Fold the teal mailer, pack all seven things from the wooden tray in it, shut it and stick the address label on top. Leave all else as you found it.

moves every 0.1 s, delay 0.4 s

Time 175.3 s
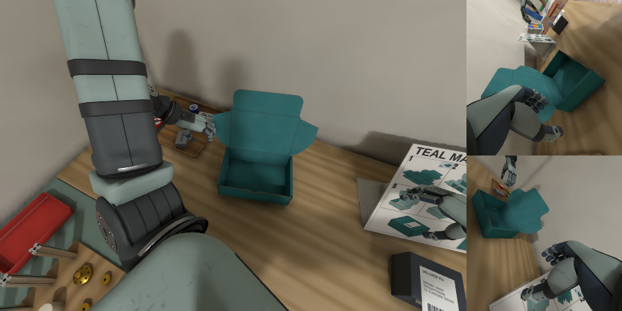C555 R598601283493596526474473593066t512500605i518579606m503578605r489579603e607545181 L471621355507599514400507499050t512492605i517430605m503430605r490429602e456521328 E544556

L483517544497493501500
L484518544496492501500
L484518545496492502500
L484516543497493502500
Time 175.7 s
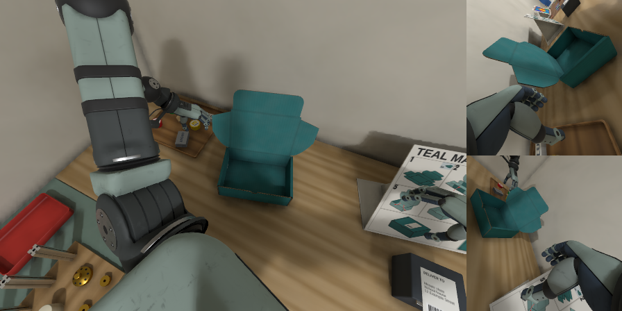C555 R598601283494597525474474593066t512500605i518579606m503578605r489579603e607545179 L464630375503600507401504486057t512495605i517426605m503426605r490426602e448533335 E544556

L489509527499495501500
hold
hold
hold
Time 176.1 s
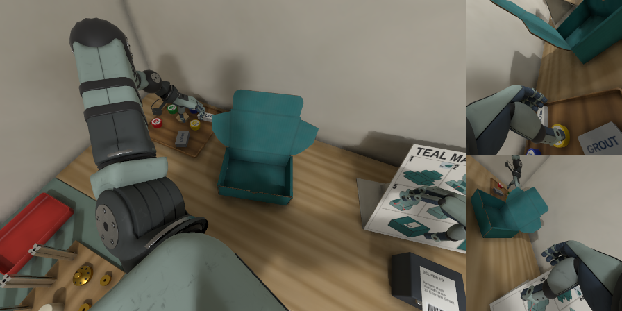C555 R598601283494597525474474593066t512500605i518579606m503578605r489579603e607545179 L457638394501600500403501476057t512495605i517426605m503426605r490426602e439551340 E544556

hold
hold
L499500500
hold
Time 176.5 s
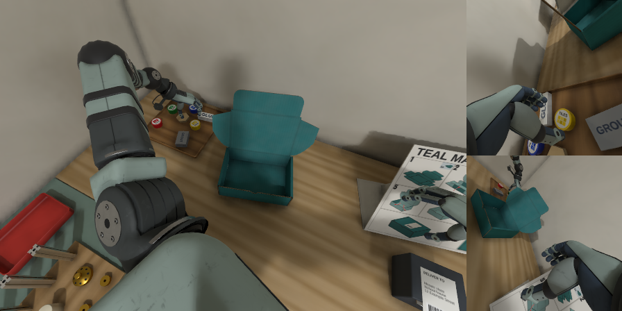C555 R598601283494597525474474593066t512500605i518579606m503578605r489579603e607545180 L455639399500600500404500472057t512495605i517426605m503426605r490426602e438553341 E544556

R500500499
hold
hold
hold
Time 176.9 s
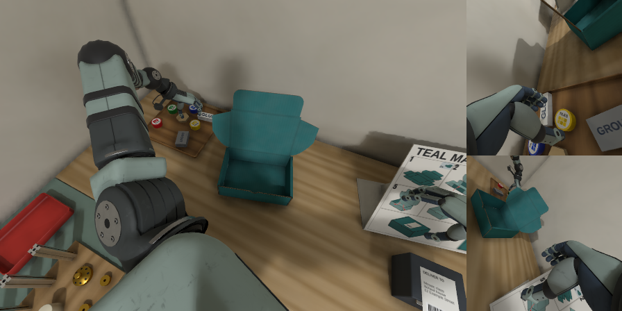C555 R598601283494597525474474593066t512500605i518579606m503578605r489579603e607545179 L455640399500600500404500472057t512495605i517426605m503426605r490426602e438554341 E544556

E504499
E511496
E516494
hold
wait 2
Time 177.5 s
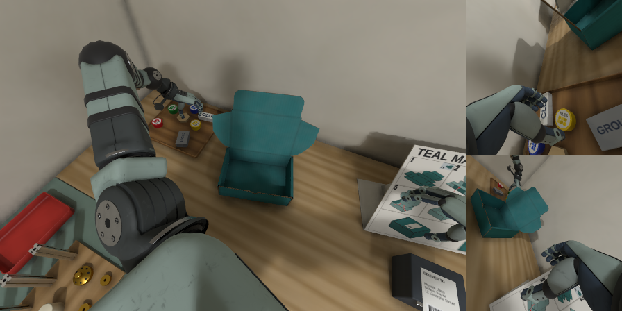C555 R599601281494597525476474594066t512500605i518579606m503578605r489579603e606545177 L459640400500600500403500475057t512495605i517426605m503426605r490426602e440554342 E546555

hold
hold
hold
hold
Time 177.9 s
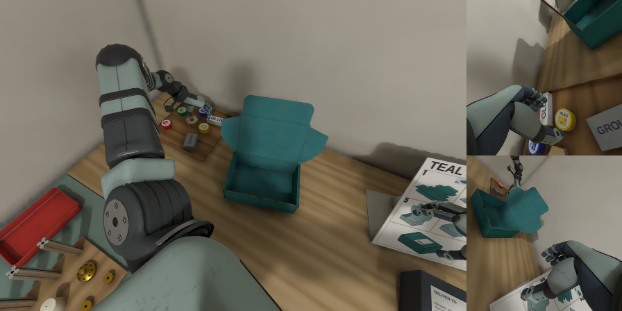C554 R601602277495597526479474594066t512500605i518579606m503578605r489579603e603545173 L465640401500600500402500478057t512495605i517426605m503426605r490426602e444554344 E548554

L507519503
L512538507i500502500m500502500r500502500
L507539506t500496500i500505500m500505500r500505500
L502528502t500493500r500505500
L500515499t500491500i500505500m500505500r500505500
L500504498t500504500i500505500m500505500r500505500
L500500498i500505500m500505500r500504500
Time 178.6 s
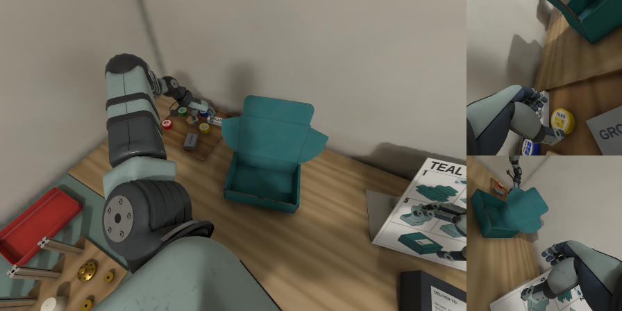C554 R601602277495597526479474594066t512500605i518579606m503578605r489579603e603545173 L468651404500600500402500479056t512495605i517427605m503427605r490427602e445565347 E548554

Lt501497499i500501500m500501500
L500500499t501487499i500503500m500500499
L500500499t501482498i500505499m500501499
L500500498t501485498i500508499m500503500r500504500
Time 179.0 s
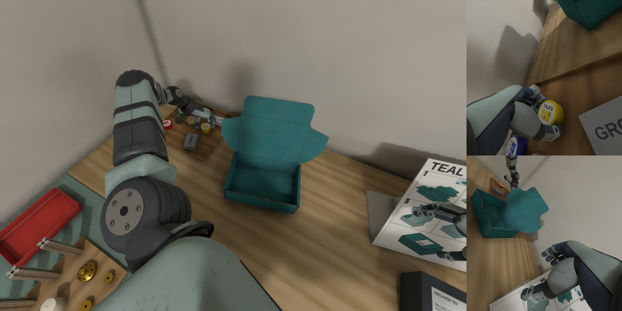C554 R601602277495597526479474594066t512500605i518579606m503578605r489579603e604545173 L468657404501600500402501478046t512491605i517433605m503434605r490433602e445569347 E548554

Li500510499m500505500r500505500
hold
Lt501490498i500508499m500504499
L500496498t501492499i500506499m500502499
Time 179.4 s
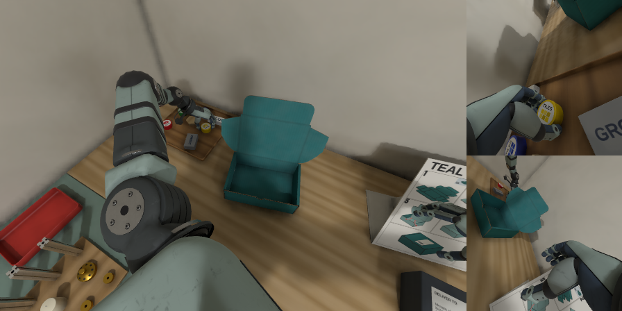C554 R601602277495597526479474594066t512500605i518579606m503578605r489579603e603545173 L468657404501600500402501478039t513485604i517434605m503435605r490435602e445569347 E548554

L500478497t501494499i500505499
L502459495500501500500t500495500i500504500m500501500
L502457483500502500500
L502464470500504500500t500494499i499505499
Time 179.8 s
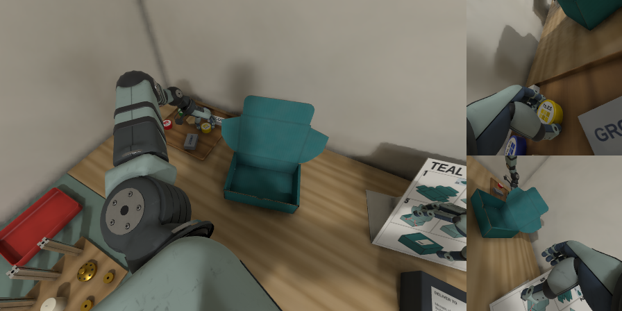C554 R601602277495597526479474594066t512500605i518579606m503578605r489579603e603545173 L468657404501600500402501478039t513486604i518435605m503436605r490440602e445569347 E548554

R500499498 L502472459500505500500
L502478452500505500500t501495500i500503500
L503480450500505500500t501495500i500505500
L503480450499506500500t501493500e516466484
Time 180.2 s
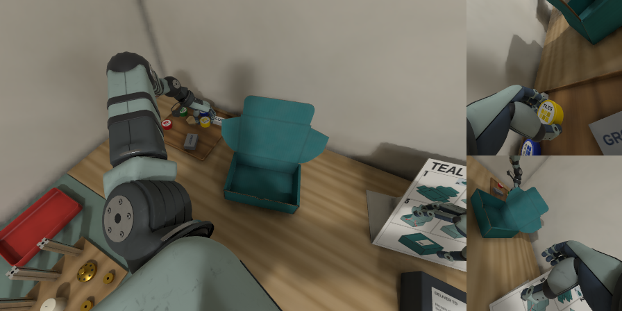C554 R601602277495597526479474594066t512500605i518579606m503578605r489579603e603545173 L469641397501600500402501481040t512487605i518434606m503435605r490440602e447551344 E548554

L504482450499507500500e515470483
L506483450499507500500t500494499i500504499
L510485453499506500500t500496499i500503499
L515488458499506500500t500497500i500502500
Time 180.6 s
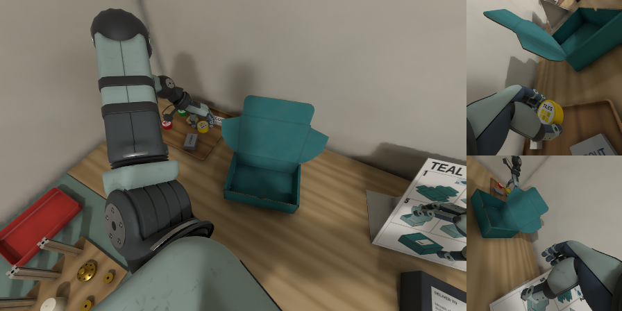C554 R601602277495597526479474594066t512500605i518579606m503578605r489579603e603545173 L470633379501600501401501488040t513487605i518434606m503436605r490440602e455533338 E548554

L521492461500507500500t500496500i500504500
L526496464500507500500t500494499i499505499
L532500467499506500500t501493499
L536502471499506500500m501502500r500501500
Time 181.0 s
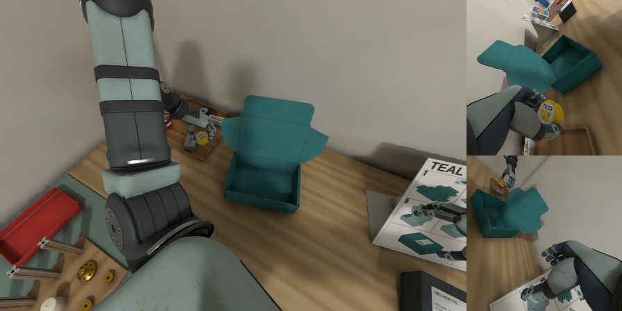C554 R601601277495597526479474594066t512500605i518579606m503578605r489579603e603545174 L475625357501600500400501498040t513487605i518434605m503436605r490440602e463522330 E548554

L541505474499507500500i500505500
L544507476500506500500
L546508477500506500500
L545508477500506500500
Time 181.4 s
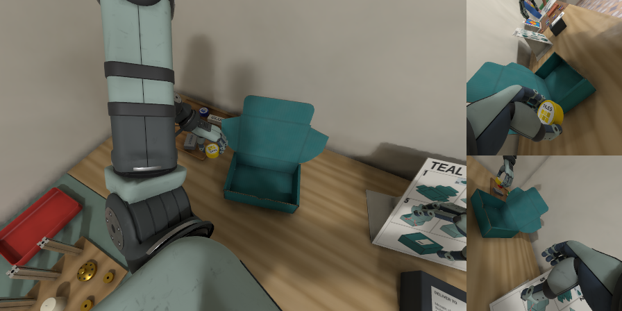C554 R601601277495597526479474594066t512500605i518579606m503578605r489579603e603545174 L487625344501600500400501506039t513487605i517435605m503436605r490440602e474518326 E548554

L545508477500506500500t500494499i500504499m500502499e537507491
L541507479500506499500t500495499e535508489
L525504487i500503500e521506493
L507501495t500493500i500505500e506502498
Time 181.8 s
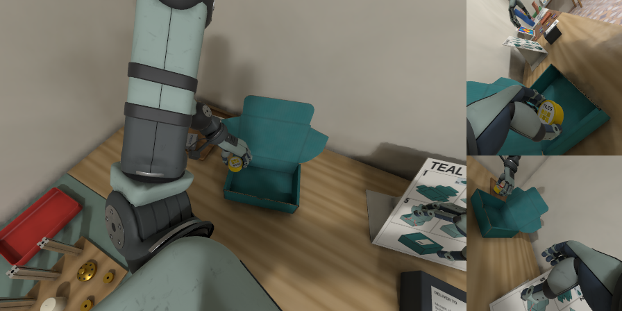C554 R600602277495597526479474594066t512500605i518579606m503578605r489579603e603545173 L506628334500600500401500516039t513487605i517435605m504436605r490441602e489519323 E548554

Lt500492500i500506500
Lt500491499
Lt500492499i499505499
Lt500494499i499504499
